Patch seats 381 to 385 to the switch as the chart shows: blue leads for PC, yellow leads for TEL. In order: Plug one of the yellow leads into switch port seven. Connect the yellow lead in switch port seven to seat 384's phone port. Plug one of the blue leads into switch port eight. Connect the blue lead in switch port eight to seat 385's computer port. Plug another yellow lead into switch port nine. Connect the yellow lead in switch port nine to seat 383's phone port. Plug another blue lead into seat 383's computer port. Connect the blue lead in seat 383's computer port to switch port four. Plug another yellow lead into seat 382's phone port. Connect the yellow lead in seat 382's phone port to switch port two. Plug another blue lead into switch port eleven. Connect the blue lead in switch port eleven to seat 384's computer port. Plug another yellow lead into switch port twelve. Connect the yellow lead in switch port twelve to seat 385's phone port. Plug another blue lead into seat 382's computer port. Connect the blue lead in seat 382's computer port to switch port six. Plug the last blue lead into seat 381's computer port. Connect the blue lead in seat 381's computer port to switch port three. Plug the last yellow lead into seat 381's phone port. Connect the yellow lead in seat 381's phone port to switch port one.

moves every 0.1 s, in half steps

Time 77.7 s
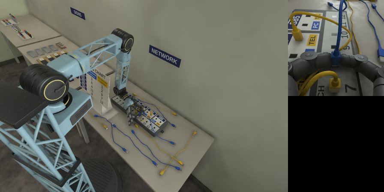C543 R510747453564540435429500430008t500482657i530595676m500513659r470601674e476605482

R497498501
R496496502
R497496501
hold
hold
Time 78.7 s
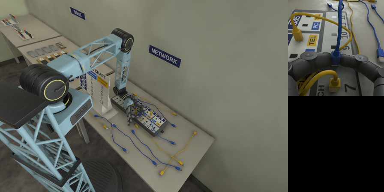C543 R510747453564540434429500430009t500482657i530607670m500514659r470610669e475605482

R499484502504500505500t500496501i500516489m500506501
R500466500510500511500t500496501i500513489m500506501r500510492
R505458499514500513500r500504496e530428473
R506464497512500512500t500498500i500506496m500501500e528436472
R505480499e518460481
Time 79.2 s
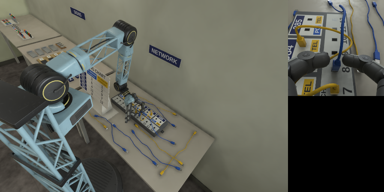C543 R511739453561551439429500430020t500478658i530625657m500520660r470624657e480592477

R501492498502500504500t500501500i500501500
Rt500501500
R500500500
hold
Rt500503500m500497500
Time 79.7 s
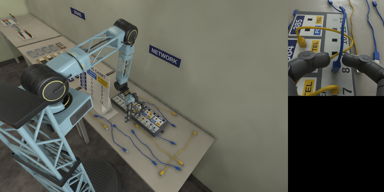C543 R511739453560551439429499430019t500478658i530624658m500520660r470625657e481590476

Rt500505500m500495500
Rm500495500
Rt500504500m500495500
Rt500503500m500495500
Rt500503500m500495500
